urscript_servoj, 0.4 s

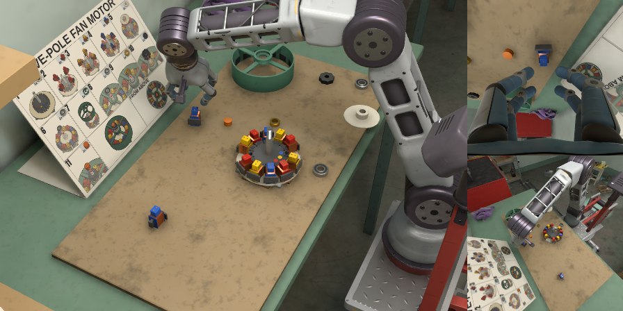R joints -16 20 85 -25 74 1, 884 53 96, 14 -38 -91, 93 36 0, 34, tips 19 -25 147, 18 25 147, -18 24 147, -18 -24 147. Torso joints 138. Base. Camera 240 1013 1005, 35 -63 -70, -88 -48 -1
servoj([-0.2710, 0.3463, 1.4848, -0.4341, 1.2981, 0.0188])
rq_move(187)
set_thumb([0.019, -0.025, 0.147])
set_index([0.018, 0.025, 0.147])
set_middle([-0.018, 0.024, 0.147])
set_ring([-0.018, -0.024, 0.147])
set_torso([0.138])
set_base([0.000, 0.000, 0.0000])

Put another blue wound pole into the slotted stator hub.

servoj([-0.2702, 0.3464, 1.5149, -0.4370, 1.2680, 0.0311])
rq_move(210)
set_thumb([0.019, -0.019, 0.147])
set_index([0.018, 0.019, 0.147])
set_middle([-0.018, 0.019, 0.147])
set_ring([-0.018, -0.018, 0.147])
set_base([0.000, 0.000, -0.0002])
